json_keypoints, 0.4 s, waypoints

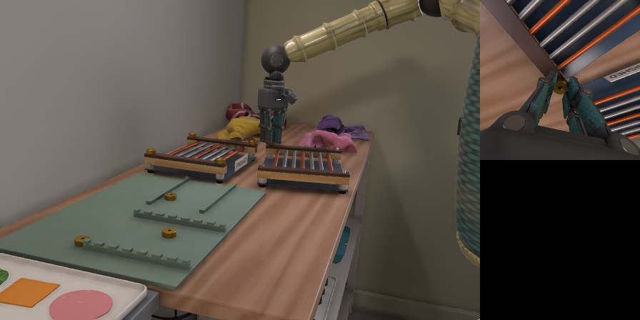R 748 -459 78, 0 0 -100, 52 85 0, 22. Base. Camera 147 862 366, 46 -86 -24, -88 -48 5
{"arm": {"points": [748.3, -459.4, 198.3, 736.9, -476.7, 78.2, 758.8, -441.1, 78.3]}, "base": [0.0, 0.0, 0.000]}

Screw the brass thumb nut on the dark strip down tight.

{"arm": {"points": [748.3, -458.9, 198.6, 734.8, -468.0, 78.6, 761.4, -448.4, 78.6]}}
